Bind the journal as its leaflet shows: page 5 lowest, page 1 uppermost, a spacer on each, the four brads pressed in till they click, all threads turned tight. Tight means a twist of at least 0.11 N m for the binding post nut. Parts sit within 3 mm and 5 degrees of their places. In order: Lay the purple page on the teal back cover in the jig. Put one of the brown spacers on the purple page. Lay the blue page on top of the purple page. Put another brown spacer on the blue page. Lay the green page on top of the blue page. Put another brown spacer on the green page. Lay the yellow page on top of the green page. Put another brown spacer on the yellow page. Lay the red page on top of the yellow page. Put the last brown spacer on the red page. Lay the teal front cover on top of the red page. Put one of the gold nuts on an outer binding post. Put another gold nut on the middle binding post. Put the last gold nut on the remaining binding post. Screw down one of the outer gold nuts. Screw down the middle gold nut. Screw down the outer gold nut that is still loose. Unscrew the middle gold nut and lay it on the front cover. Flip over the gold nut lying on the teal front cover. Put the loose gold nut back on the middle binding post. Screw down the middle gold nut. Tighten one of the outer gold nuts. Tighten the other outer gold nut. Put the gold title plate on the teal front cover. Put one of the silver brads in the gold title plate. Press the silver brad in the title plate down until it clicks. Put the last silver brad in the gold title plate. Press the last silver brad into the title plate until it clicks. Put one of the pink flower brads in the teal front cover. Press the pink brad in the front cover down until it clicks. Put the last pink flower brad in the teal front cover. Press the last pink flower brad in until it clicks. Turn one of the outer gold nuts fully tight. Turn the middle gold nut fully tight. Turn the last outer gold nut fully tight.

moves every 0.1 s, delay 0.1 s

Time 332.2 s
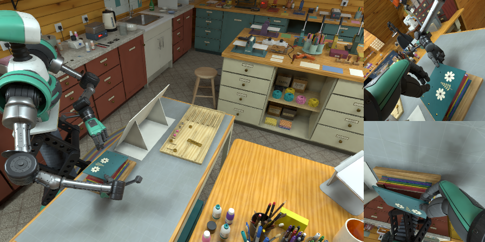C538 R414720428443507582495599488000t515541624i524554626m506554625r490543556l478542551e364655390 L400698456516597480440526576003t515462625i524444625m506444625r490460566l478461560e362672571

hold
hold
hold
R499498501t504527487i497485493m499487493
R499497502t499500500i500499500m500499500
R499497502499500500500t500499500i500501500m499501500
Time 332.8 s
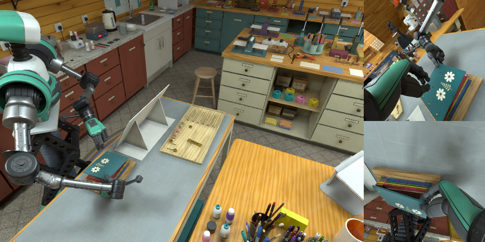C538 R414719428443508582495599486000t515541624i524554626m507554625r490543556l478542551e364655390 L400698456516597480440526576003t515462625i524444625m506444625r490460566l478461560e362672571

R499498502t499500499i499502500m499502500
R499498501t500500499i499502500m500502500
Rt500499499i499503500m500503500
Rt500491500i500508500m500509500r500498504l500499501
R500500502499500499500t500492500i500507499l500498505
